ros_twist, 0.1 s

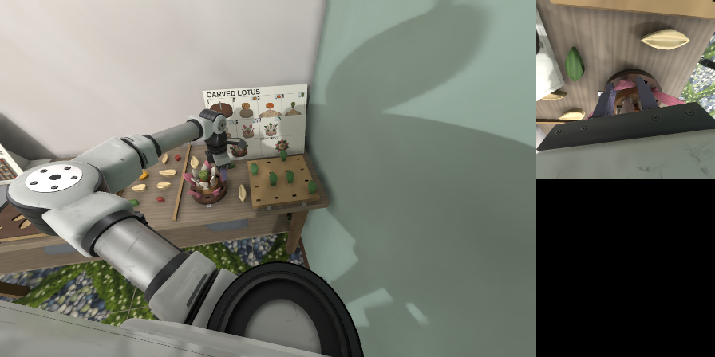R 687 264 868, -4 4 -100, -82 -57 1, 37. Base. Camera 247 13 1389, 64 10 -76, 16 -99 0

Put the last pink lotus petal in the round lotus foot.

twist: {linear: {x: -0.001, y: 0.001, z: -0.011}, angular: {x: -0.04, y: -0.02, z: 0.00}}
gripper: {position: 0.036}
cmd_vel: {linear: {x: 0.000, y: 0.000}, angular: {z: 0.00}}
